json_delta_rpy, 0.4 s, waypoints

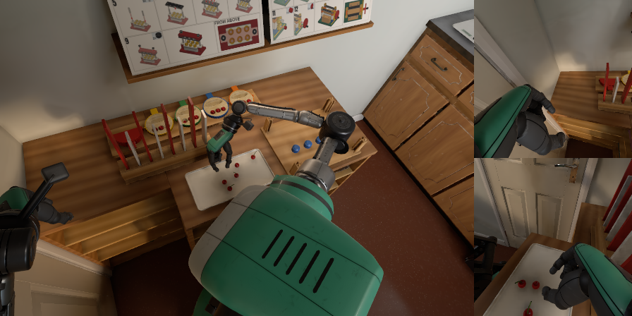R 356 -281 72, -41 31 -85, 58 81 2, 13, tips 15 27 124, 15 67 125, 6 43 74, -10 40 66, -21 39 59. L 498 126 402, 0 -29 -96, -100 0 0, 23, tips 14 -20 124, 15 -73 125, 6 -43 74, -10 -40 66, -22 -39 59. Base. Camera 151 129 923, 18 -48 -86, -87 -49 9

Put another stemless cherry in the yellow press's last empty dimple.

{"right": {"position": {"x": -5.2, "y": 15.1, "z": 0.6}, "rotation": {"roll": -6.4, "pitch": -8.2, "yaw": 26.9}, "thumb": {"thumb_x": 0.1, "thumb_y": -0.2, "thumb_z": 0.0}, "index": {"index_x": 0.1, "index_y": -0.1, "index_z": -0.1}, "middle": {"middle_x": -0.1, "middle_y": 0.1, "middle_z": 0.3}, "ring": {"ring_x": -0.1, "ring_y": -0.6, "ring_z": -0.6}, "little": {"little_x": 0.2, "little_y": 0.0, "little_z": -0.1}}, "left": {"position": {"x": 0.2, "y": 0.1, "z": 0.0}, "thumb": {"thumb_x": 0.1, "thumb_y": 0.2, "thumb_z": 0.0}, "middle": {"middle_x": 0.0, "middle_y": -0.1, "middle_z": 0.2}, "ring": {"ring_x": 0.0, "ring_y": 0.4, "ring_z": -0.5}, "little": {"little_x": 0.2, "little_y": -0.1, "little_z": 0.0}}, "base": {"forward": 0.0, "left": -0.1, "turn_left": 0.0}}
